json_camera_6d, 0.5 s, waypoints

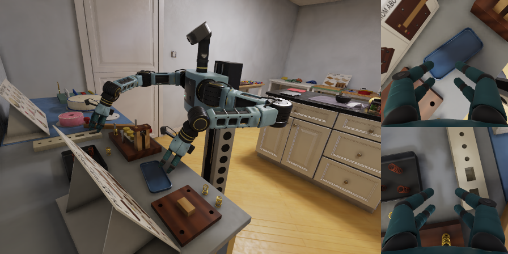R -504 1 953, -47 88 12, -48 -36 80, 38, tips 19 -27 131, 19 27 131, -19 27 131, -19 -27 131. L -88 139 692, -52 75 41, 19 -37 91, 38, tips 19 27 131, 19 -27 131, -19 -27 131, -19 27 131. Base. Camera 494, 7 -92 -38
{"right": {"position": [-0.504, 0.001, 0.953], "rotation": [-0.740, -0.315, -0.594, -0.484, -0.364, 0.796], "gripper": 0.038, "thumb": [0.019, -0.027, 0.131], "index": [0.019, 0.027, 0.131], "middle": [-0.019, 0.027, 0.131], "ring": [-0.019, -0.027, 0.131]}, "left": {"position": [-0.088, 0.139, 0.692], "rotation": [-0.835, -0.548, -0.047, 0.189, -0.366, 0.911], "gripper": 0.038, "thumb": [0.019, 0.027, 0.131], "index": [0.019, -0.027, 0.131], "middle": [-0.019, -0.027, 0.131], "ring": [-0.019, 0.027, 0.131]}, "base": [0.000, 0.000, 0.000]}

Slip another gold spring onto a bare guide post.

{"right": {"position": [-0.505, 0.001, 0.955], "rotation": [-0.741, -0.314, -0.594, -0.484, -0.363, 0.796], "gripper": 0.038, "thumb": [0.019, -0.027, 0.131], "index": [0.019, 0.027, 0.131], "middle": [-0.019, 0.027, 0.131], "ring": [-0.019, -0.026, 0.131]}, "left": {"position": [-0.090, 0.138, 0.693], "rotation": [-0.835, -0.548, -0.047, 0.189, -0.366, 0.911], "gripper": 0.038, "thumb": [0.019, 0.027, 0.131], "index": [0.019, -0.027, 0.131], "middle": [-0.019, -0.027, 0.130], "ring": [-0.019, 0.027, 0.131]}, "base": [-0.015, 0.013, 0.052]}
